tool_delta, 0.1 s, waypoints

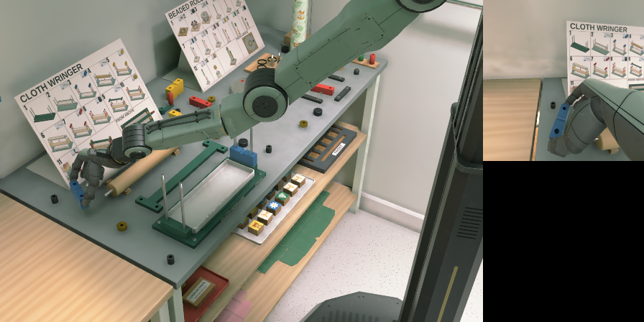R -436 1046 1211, -44 86 -27, -52 0 85, 52, tips 19 7 149, 19 103 150, 8 53 76, -13 50 68. Base. Camera 1119, 0 62 79, 100 0 0

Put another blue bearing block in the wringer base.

R504500494501499499485t501517499i501484499m500500500r500502499 B500500500
